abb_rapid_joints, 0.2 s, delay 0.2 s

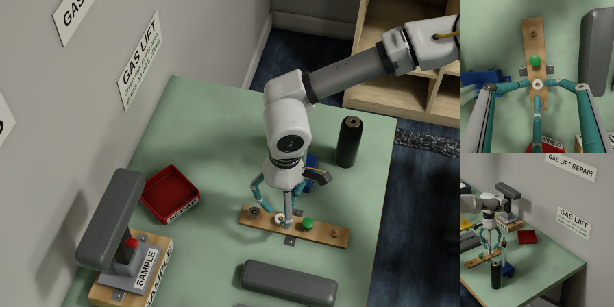R joints 116 14 -122 90 -68 65 147, 513 43 49, 0 0 -100, -15 99 0, 36, tips 0 -24 200, 21 12 199, -21 12 199. Torso joints 294. Camera -22 435 1160, 53 -27 -80, -50 -87 -3
MoveAbsJ [115.6,14.0,-121.8,90.4,-68.2,65.0,147.2], vmax, fine, tool0;
g_MoveTo 35.6;
Set_thumb [0.0,-24.1,199.6];
Set_index [21.0,12.1,199.1];
Set_middle [-21.2,11.9,199.2];
Set_torso [293.8];

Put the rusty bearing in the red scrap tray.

MoveAbsJ [123.5,16.4,-116.4,89.3,-61.6,74.7,143.8], vmax, fine, tool0;
g_MoveTo 36.4;
Set_thumb [0.0,-24.0,199.7];
Set_index [21.6,12.7,199.1];
Set_middle [-21.4,11.9,199.1];
